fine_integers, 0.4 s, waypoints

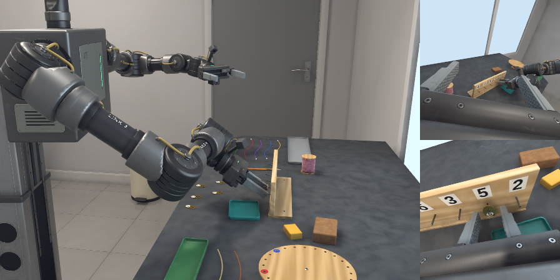R 608 -44 51, 81 -14 -57, -17 -99 0, 37. L 522 332 327, 55 -83 -7, -83 -56 -2, 110. Camera 461 -1161 515, 0 96 -27, 100 0 0
60779,-4403,5083,27030,-2319,14215,3722,52172,33216,32744,16915,-9216,15905,11000

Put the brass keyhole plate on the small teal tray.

60802,-4401,4983,27059,-2305,14194,1622,52173,33222,32740,16914,-9219,15905,11000
